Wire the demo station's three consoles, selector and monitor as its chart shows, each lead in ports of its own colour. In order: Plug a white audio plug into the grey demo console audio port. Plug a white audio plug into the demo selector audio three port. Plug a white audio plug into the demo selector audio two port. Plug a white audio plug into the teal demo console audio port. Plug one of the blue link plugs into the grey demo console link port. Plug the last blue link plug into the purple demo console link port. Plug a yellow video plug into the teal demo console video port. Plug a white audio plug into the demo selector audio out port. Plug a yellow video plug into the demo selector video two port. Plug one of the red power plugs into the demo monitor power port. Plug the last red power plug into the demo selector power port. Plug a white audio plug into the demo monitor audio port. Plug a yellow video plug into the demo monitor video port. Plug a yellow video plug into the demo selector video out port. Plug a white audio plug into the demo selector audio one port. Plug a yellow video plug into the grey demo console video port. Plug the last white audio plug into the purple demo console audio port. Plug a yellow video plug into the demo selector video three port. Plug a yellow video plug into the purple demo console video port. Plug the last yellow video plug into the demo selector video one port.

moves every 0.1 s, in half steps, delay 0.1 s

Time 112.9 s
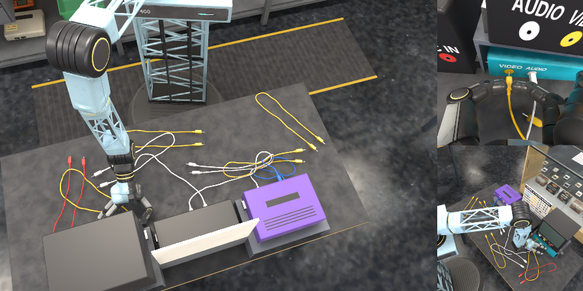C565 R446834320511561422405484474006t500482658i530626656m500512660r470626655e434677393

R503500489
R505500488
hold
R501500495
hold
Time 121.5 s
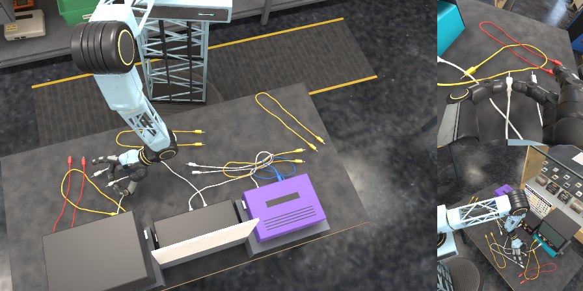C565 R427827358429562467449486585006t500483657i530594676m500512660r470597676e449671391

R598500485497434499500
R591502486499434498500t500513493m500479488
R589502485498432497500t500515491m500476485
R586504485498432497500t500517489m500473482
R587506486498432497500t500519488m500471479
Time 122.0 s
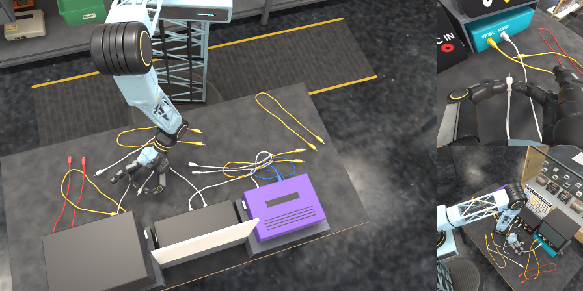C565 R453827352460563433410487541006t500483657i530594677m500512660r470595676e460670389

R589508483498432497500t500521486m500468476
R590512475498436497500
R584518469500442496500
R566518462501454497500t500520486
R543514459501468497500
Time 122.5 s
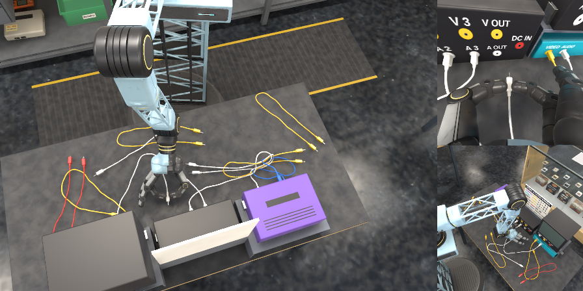C565 R477830344503563423402489487006t500483657i530594677m500512660r470595676e461672389

R525508460499482498500
R512506465499490498500
R507502480t500519487m500470478r500499500
Rt500516490i500498501m500474483r500498501
Rt500515490m500475484
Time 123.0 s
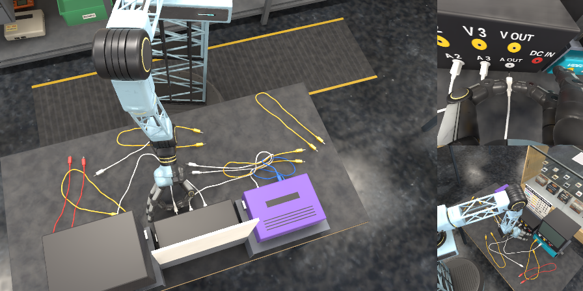C565 R483832336513563424404489475006t500483657i530594677m500512660r470594676e460673389

Rt500512492i500496502m500480488r500496502
R498502501t500510494i500509496m500483490r500509496
Ri500521489r500521489
Ri500521488r500521488
Ri500520487r500520487
Ri500515488r500517486
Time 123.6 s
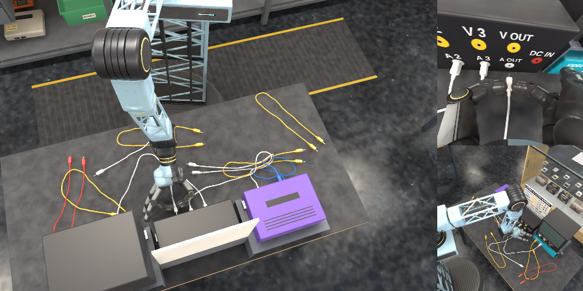C565 R483832336513563423404490475006t500483657i530609669m500512660r470609669e460673389

Ri500513489
hold
Rr500506495
hold
hold
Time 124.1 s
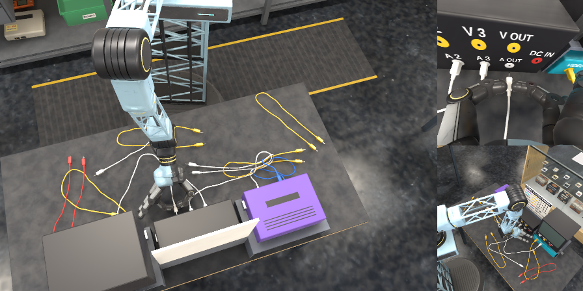C565 R483832336513563423404490475006t500483657i530626656m500512660r470622660e460673389

R502498492
R505498481497500499500
R505500481
R504502491
R501504495
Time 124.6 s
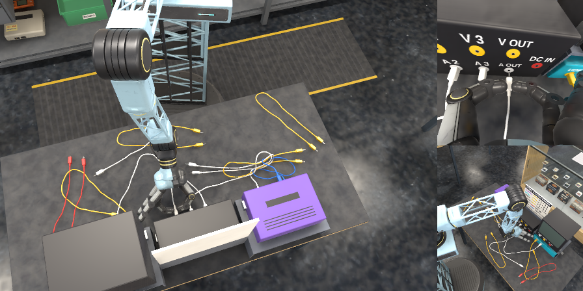C565 R483832333514562423404489475006t500483657i530626655m500512660r470625656e460674389

R501504495
R503502494
R504500491
R505500488
R505500488500500500500r500501499
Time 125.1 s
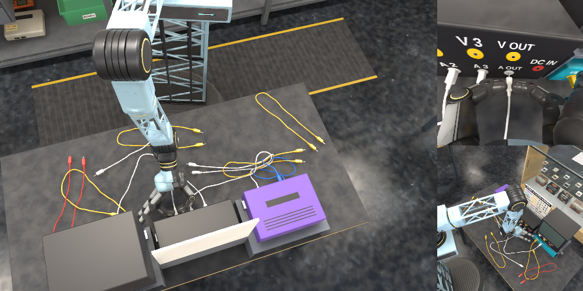C565 R484832331514562423404490474006t500483657i530626655m500512660r470625656e460674388

R505500488
hold
hold
R506498490504504502500
R506496490506504503500
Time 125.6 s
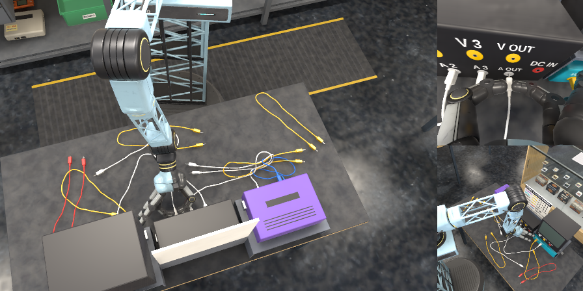C565 R484832330515563423404490473006t500483657i530626655m500512660r470625657e459674389

R506498490505502501500
hold
R503500494
hold
hold
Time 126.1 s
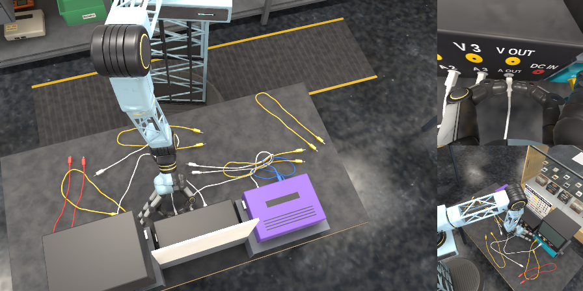C565 R484832330515566426404490472006t500483657i530626655m500512660r470625657e460671389

hold
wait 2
R504500495498504501500t500505497m500491495r500501499
Rt500499500m500499500r500501500
R504502495m500500501r500501500
R503502498m500500499
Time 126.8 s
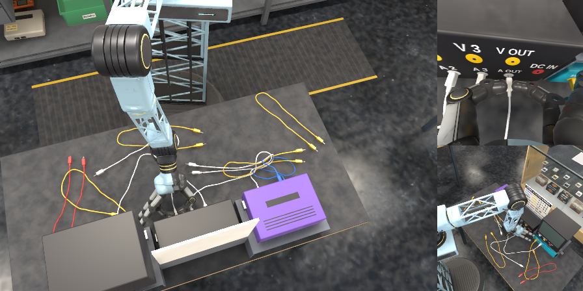C565 R484832330514566426404490473007t500483657i530626655m500513660r470625657e460671389

R500504504496502500500t500498500m500500499e511514496
R498506513493502500500m500500499
R496508521493502500500t500496500m500501499
R494508525492502498500r500501499
R493508523492500498500
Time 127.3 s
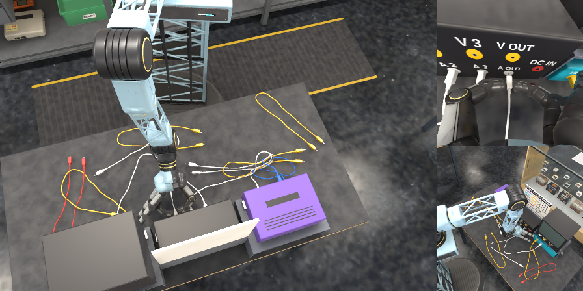C565 R483832332514563423404490474010t500481657i530626655m500515660r470624658e460674388

R494508522492500498500t500500501m500502500
R495504515t500502501i500499501
R498502508
Rt500502501
Ri500499501
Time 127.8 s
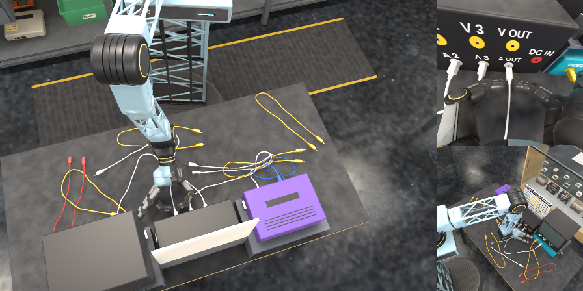C565 R482833335515559420404490475014t500480657i530626656m500517660r470623659e458678388

Rr500502498
hold
R498500501
R498502501r500503497
Rt500499500
hold
R499500503
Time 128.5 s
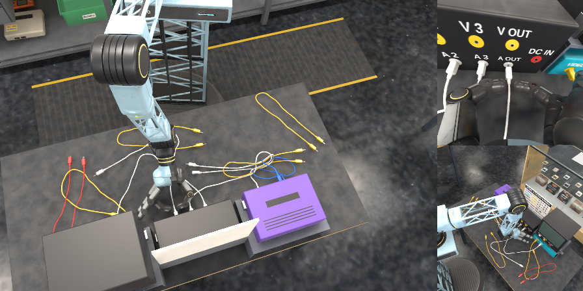C565 R482834335515559420404490475013t500481658i530625657m500517660r470622659e458678388

hold
Rt500504500m500497500r500502498
R500500500499502498500t500505500m500495500
Rt500505500
R501502502500500500500t500504500m500495500r500503497
R502500499502498503500t500504500m500495500
R504498491506498503500t500504499m500495500
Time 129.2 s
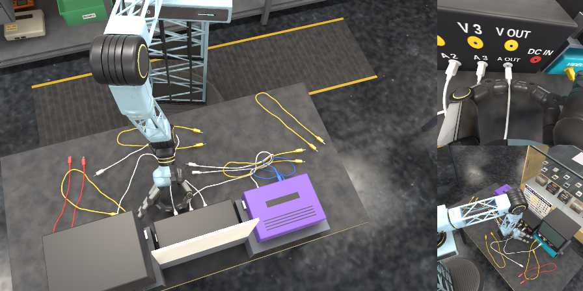C565 R482834335514558420404490475004t500485658i530625657m500512660r470621660e457678388

R504496484505500501500t500500499m500499500
R506498478t500502498i500497503m500495497r500502498
R508500474i500493506m500494497r500500499
R508500474t500503499i500493506r500498501
R506498475t500504500m500493498r500498501
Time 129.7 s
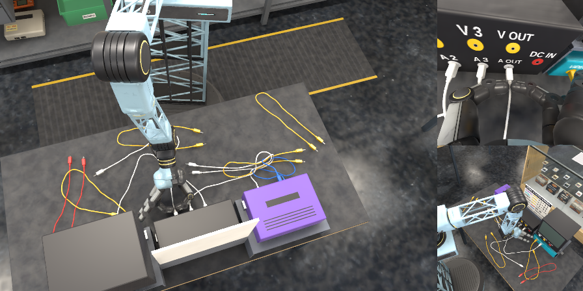C565 R483834334514561422404490474001t500486656i530622659m500511659r470619662e459676388

Ri500494505m500492497r500499500
R500500488t500505499i500494505r500501499
R498500497m500491496r500502498
R497500502t500506498i500498501m500490495r500502498
R496500505
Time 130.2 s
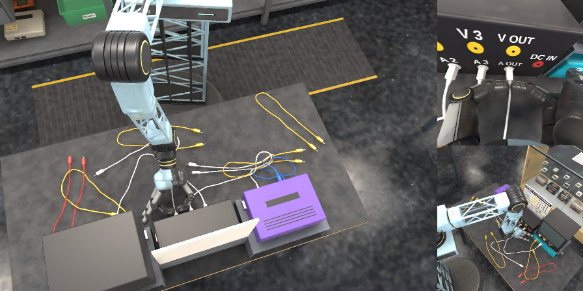C565 R483833333514561422404490474001t500486656i530614666m500510659r470611668e459676388

R496500505t500507497i500499500m500489494r500503498
hold
Rt500508496i500502498m500488493r500503498
Rt500509495i500503498m500487492r500500499
Ri500503498r500499501
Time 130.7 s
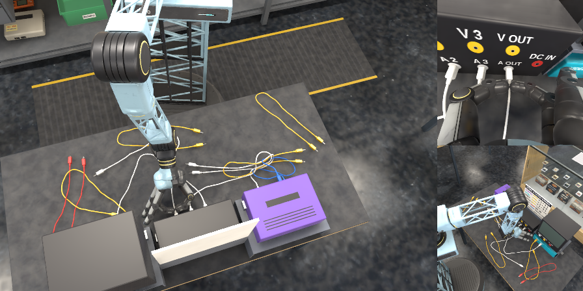C565 R483833333514561422404490475000t500486658i530606672m500509660r470610669e459676388

Rt500508496m500488493r500502498
R498500504502502499500t500503497i500510493m500496496r500509494
Rt500497499i500517487m500505499r500516487
R498500504500500500500t500495500i500514489m500508500r500514489
R496504509497498502500t500494501m500509502r500510492
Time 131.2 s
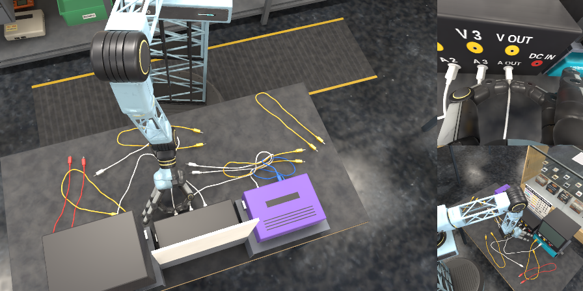C565 R483833333514562422404490475000t500486657i530613667m500509659r470611668e458675388

R495508519493498500500t500496501i500505496m500505501
R496508521494500497500
Rr500505496e501516497
Ri500505495r500505496
Rr500505496
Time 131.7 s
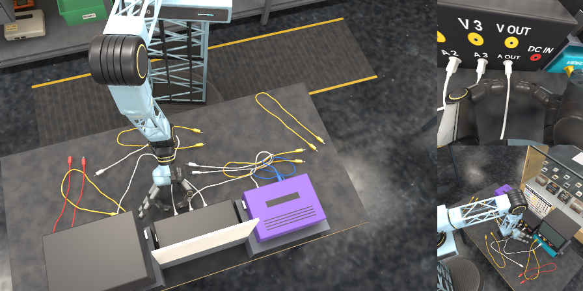C565 R481834336515559420404490475013t500481658i530621660m500517660r470619662e457678388

Ri500504497r500504497
Rt500504500m500497500
Rt500505500i500504496m500495500
Rt500505500
Rt500504500m500495500
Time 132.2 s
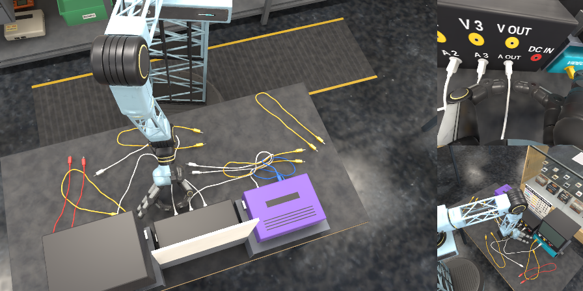C565 R482834336515559420404490475009t500483658i530624657m500515660r470624658e458678388

R501500495501500502500t500504500m500495500
R507498484505500501500t500504500m500495500
R508498479505500501500t500504500m500495500
R508498474t500498500m500499500
R507498468t500501499i500497503m500495497r500499500
